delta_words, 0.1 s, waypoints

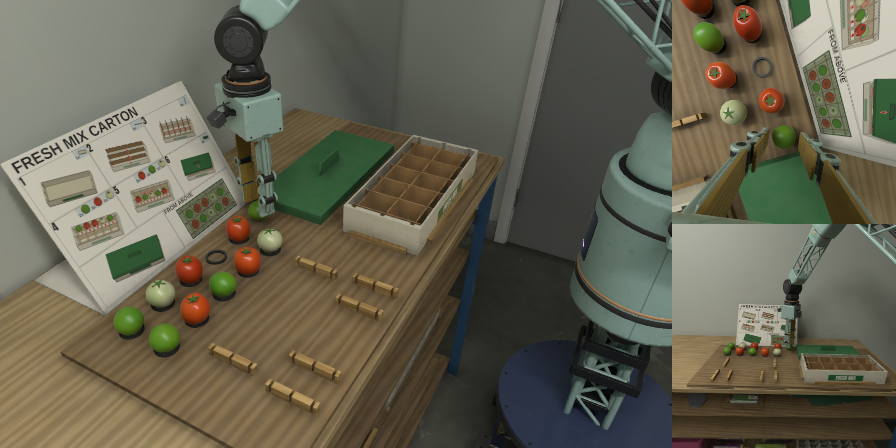R -161 624 977, 1 100 0, -59 0 81, 58. Base. Camera 695, 0 58 82, 100 -1 0

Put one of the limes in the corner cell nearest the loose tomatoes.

R down 6 tipaway 0 B500500500
